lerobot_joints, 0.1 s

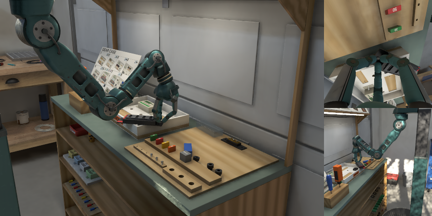R joints -2 30 100 -23 -109 -142, 520 -5 923, -13 14 -98, -66 72 19, 11, tips 0 -13 152, 13 7 152, -12 7 152. Torso joints 666. Base. Camera -194 -1018 1389, 55 77 -32, 81 -58 -1
{"j1.pos": -1.8, "j2.pos": 29.8, "j3.pos": 100.4, "j4.pos": -22.8, "j5.pos": -108.8, "j6.pos": -142.1, "grip.pos": 8, "thumb_x.pos": 0.0, "thumb_y.pos": -13.4, "thumb_z.pos": 151.7, "index_x.pos": 12.7, "index_y.pos": 7.3, "index_z.pos": 151.7, "middle_x.pos": -11.7, "middle_y.pos": 6.8, "middle_z.pos": 151.8, "t1.pos": 665.6, "forward.pos": 0.0, "left.pos": 0.0, "turn_left.pos": 0.0}

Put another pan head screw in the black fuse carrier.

{"j1.pos": -1.6, "j2.pos": 30.3, "j3.pos": 100.7, "j4.pos": -22.8, "j5.pos": -109.5, "j6.pos": -142.6, "grip.pos": 10, "thumb_x.pos": 0.0, "thumb_y.pos": -16.4, "thumb_z.pos": 152.7, "index_x.pos": 14.7, "index_y.pos": 8.3, "index_z.pos": 152.6, "middle_x.pos": -14.7, "middle_y.pos": 8.8, "middle_z.pos": 152.8, "t1.pos": 665.6, "forward.pos": 0.0, "left.pos": 0.0, "turn_left.pos": 0.0}
